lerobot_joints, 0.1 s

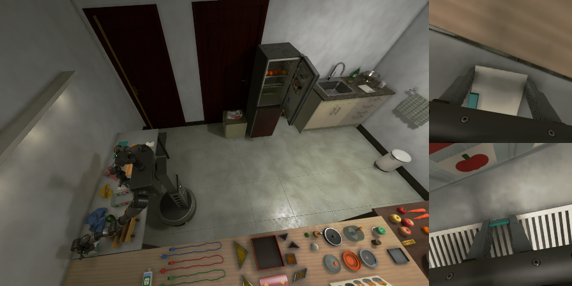R joints 71 30 -98 115 -65 -21 -98, 407 -117 21, 2 26 -97, 100 -6 0, 27. L joints 48 15 -2 45 3 -92 -100, 665 456 14, -1 20 -98, 100 3 0, 77. Torso joints 769. Base. Camera -473 749 1702, -11 -60 -79, -98 21 -3
{"right_j1.pos": 70.6, "right_j2.pos": 29.9, "right_j3.pos": -97.8, "right_j4.pos": 114.7, "right_j5.pos": -64.9, "right_j6.pos": -21.1, "right_j7.pos": -98.4, "right_grip.pos": 24, "left_j1.pos": 47.6, "left_j2.pos": 14.9, "left_j3.pos": -2.3, "left_j4.pos": 44.8, "left_j5.pos": 2.7, "left_j6.pos": -91.6, "left_j7.pos": -100.3, "left_grip.pos": 70, "t1.pos": 769.0, "forward.pos": 0.0, "left.pos": 0.0, "turn_left.pos": 0.0}

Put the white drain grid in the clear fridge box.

{"right_j1.pos": 71.4, "right_j2.pos": 29.8, "right_j3.pos": -97.5, "right_j4.pos": 115.5, "right_j5.pos": -65.6, "right_j6.pos": -20.6, "right_j7.pos": -97.3, "right_grip.pos": 0, "left_j1.pos": 47.7, "left_j2.pos": 14.9, "left_j3.pos": -2.3, "left_j4.pos": 44.4, "left_j5.pos": 2.7, "left_j6.pos": -91.3, "left_j7.pos": -100.2, "left_grip.pos": 61, "t1.pos": 769.1, "forward.pos": 0.1, "left.pos": 0.0, "turn_left.pos": 0.0}
